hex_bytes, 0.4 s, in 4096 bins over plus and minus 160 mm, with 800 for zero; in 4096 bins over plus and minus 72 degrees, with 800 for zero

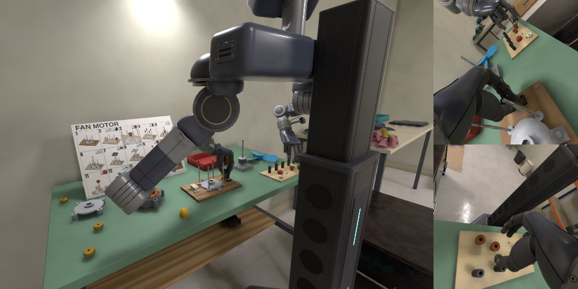R 354 321 921, 0 100 -3, 12 -3 -99, 44, tips 14 17 124, 24 77 125, 7 77 125, -10 40 66, -21 39 59. L 33 333 812, 9 98 18, -79 17 -59, 11, tips 15 -32 124, 23 -56 126, 7 -59 124, -10 -42 56, -22 -42 51. Base. Camera 388, 0 26 97, 100 2 0

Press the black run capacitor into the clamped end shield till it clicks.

80080080080080080089B8008008008008008008008008008008008008008008008067ED8138227F87D8FFF800800800800800800800800800800800800800800800800800800
